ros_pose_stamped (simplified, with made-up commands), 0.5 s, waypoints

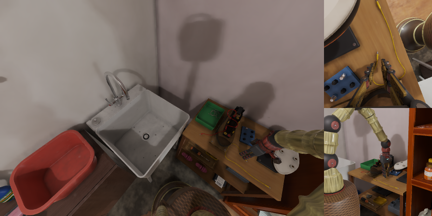R 532 -66 44, 0 0 -100, -92 40 0, 22. Base. Head 39 54. Camera 34 236 842, 46 37 -81, 62 -78 0
pose: {position: {x: 0.5317, y: -0.0658, z: 0.0438}, orientation: {x: -0.549, y: 0.836, z: 0.000, w: 0.002}}
gripper: {position: 0.0223}
base: {forward: 0.0000, left: 0.0000, turn_left: 0.000}
head: {pan: 0.674, tilt: 0.941}

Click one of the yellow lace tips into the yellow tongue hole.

pose: {position: {x: 0.5299, y: -0.0698, z: 0.0438}, orientation: {x: -0.549, y: 0.836, z: -0.001, w: 0.001}}
base: {forward: 0.0005, left: 0.0003, turn_left: 0.000}
head: {pan: 0.673, tilt: 0.941}
